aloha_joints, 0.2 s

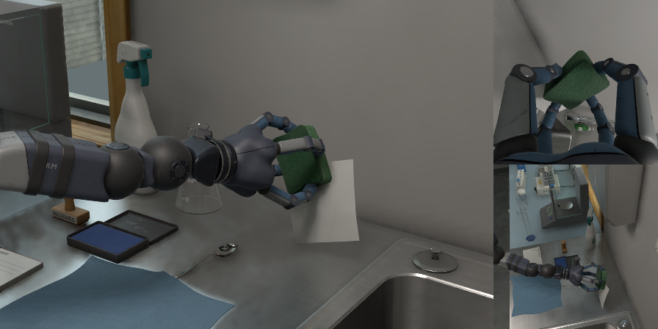R joints 28 -2 85 -14 -6 51, 494 -176 1057, 95 -24 -22, -6 -80 60, 60, tips 0 -39 146, 45 1 147, 0 37 146, -45 1 147. Torso joints 590. Base. Camera -495 -768 1498, 76 53 -36, 57 -82 0
[0.486, -0.033, 1.488, -0.236, -0.110, 0.881, 0.40, 0.000, -0.039, 0.146, 0.045, 0.001, 0.147, 0.000, 0.037, 0.146, -0.045, 0.001, 0.147, 0.590, 0.000, 0.000, 0.000]

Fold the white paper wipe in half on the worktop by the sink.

[0.520, -0.050, 1.322, -0.265, 0.241, 1.029, 0.39, 0.000, -0.038, 0.146, 0.041, 0.000, 0.146, 0.000, 0.037, 0.147, -0.041, -0.001, 0.146, 0.590, 0.000, 0.000, 0.000]
